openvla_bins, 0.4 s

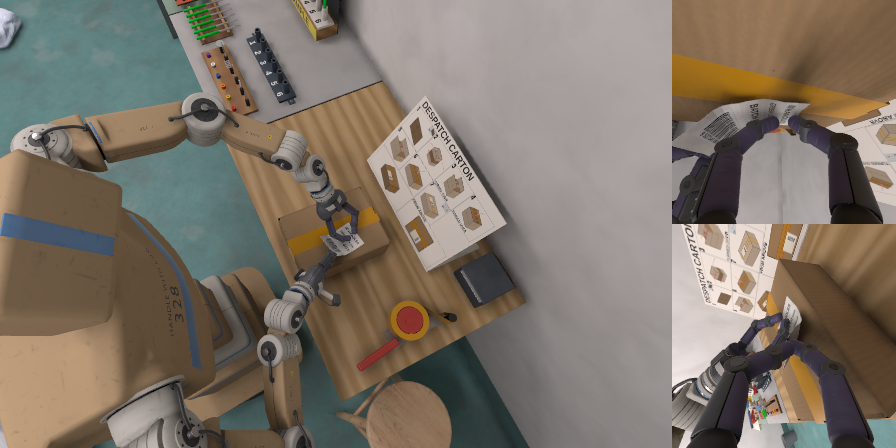R -6 81 1011, 46 -52 72, -29 68 67, 0, tips 0 4 140, 0 10 148. L 41 27 1075, 47 69 55, 68 -68 28, 9, tips 0 13 145, 0 -13 145. Base. Camera 1133, 4 -35 -94

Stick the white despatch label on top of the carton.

129 128 128 128 128 128 1 128 128 128 128 128 128 133 131 127 127 137 147 0 128 122 126 128 137 125 128 128 128
